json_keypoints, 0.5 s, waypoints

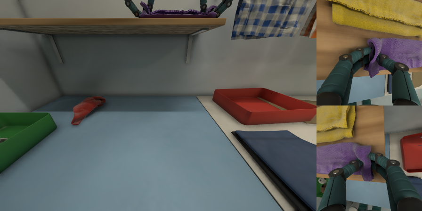R 668 -177 391, 41 22 -88, -1 -97 -24, 8, tips 0 -21 146, 12 3 147, -12 4 146. L 669 52 393, 41 -23 -88, 0 -97 25, 5, tips 0 19 146, 12 -3 147, -12 -3 146. Base. Head 0 29. Camera 199 0 289, 88 0 -48, 0 -100 0
{"right": {"points": [618.2, -203.1, 497.4, 667.7, -163.2, 394.6, 667.5, -190.3, 387.8], "thumb": [0.0, -21.1, 146.2], "index": [11.5, 3.4, 147.1], "middle": [-11.5, 4.4, 146.0]}, "left": {"points": [619.4, 79.0, 498.6, 668.6, 39.7, 395.6, 668.7, 63.6, 389.5], "thumb": [0.0, 18.9, 146.0], "index": [11.5, -2.8, 146.8], "middle": [-11.5, -2.8, 145.6]}, "base": [0.0, 0.0, 0.000], "head": [-0.001, 0.501]}

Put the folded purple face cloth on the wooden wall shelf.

{"right": {"points": [617.6, -195.9, 502.5, 668.7, -140.1, 402.7, 668.4, -210.3, 389.0], "thumb": [0.0, -36.0, 145.6], "index": [11.5, 33.8, 146.9], "middle": [-11.5, 34.9, 146.1]}, "left": {"points": [619.4, 72.1, 505.1, 669.9, 15.1, 405.8, 670.0, 84.5, 391.3], "thumb": [0.0, 35.1, 145.4], "index": [11.5, -34.3, 146.6], "middle": [-11.5, -33.3, 146.6]}, "base": [-0.2, 0.1, 0.000], "head": [0.000, 0.502]}
